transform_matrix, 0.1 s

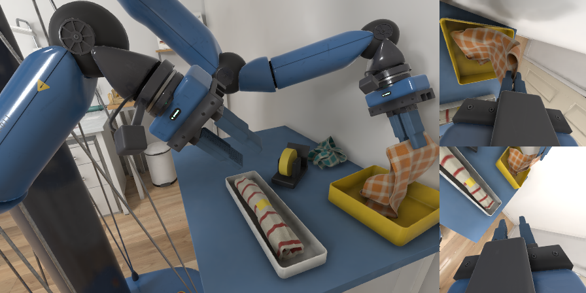R 426 -19 257, 66 29 -70, 72 4 69, 29. L 712 213 179, 34 -38 -86, 57 -64 51, 8. Base. Camera 500 -292 397, -34 84 -42, 94 33 -10
right matrix: -0.226 0.719 0.657 0.426 0.956 0.036 0.290 -0.019 0.185 0.694 -0.696 0.257; gripper: 0.029
left matrix: 0.748 0.572 0.338 0.712 0.664 -0.641 -0.385 0.213 -0.003 0.512 -0.859 0.179; gripper: 0.008
base: 0.000 0.000 0.000

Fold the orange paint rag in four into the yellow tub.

left matrix: 0.742 0.578 0.340 0.718 0.671 -0.640 -0.374 0.207 0.002 0.506 -0.862 0.172; gripper: 0.005
